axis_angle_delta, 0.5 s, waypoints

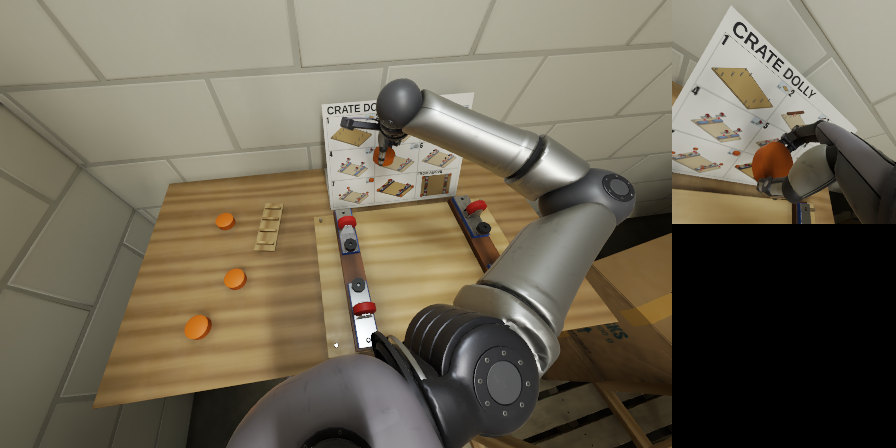R 481 -311 218, 1 0 -100, 74 -68 0, 42, tips 13 10 104, 21 65 105, 5 65 105, -8 36 47. Base. Head -23 57. Camera 115 -29 593, 50 -21 -84, -39 -92 0

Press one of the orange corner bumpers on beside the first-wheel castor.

position: -7.6 -14.9 -2.0; rotation: -0.13 0.22 0.97 1.2; gripper: 2.7; thumb: 0.3 3.6 -1.1; index: -0.2 -2.0 -0.5; middle: 0.0 -1.9 -0.7; ring: 0.0 0.0 0.0
base: 0.0 0.0 0.0
